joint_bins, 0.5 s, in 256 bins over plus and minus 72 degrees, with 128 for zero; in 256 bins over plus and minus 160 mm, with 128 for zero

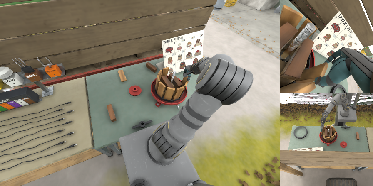R joints 74 18 25 111 25 21 -59, 388 -336 196, -3 -10 -99, 95 -30 0, 29, tips 13 10 105, 13 65 105, 5 38 53. Torso joints 586. Base. Camera 7 133 748, 54 -20 -82, -34 -94 0

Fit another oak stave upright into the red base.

128 129 128 127 127 129 129 101 127 116 129 127 139 130 128 128 128 128 128 128 128
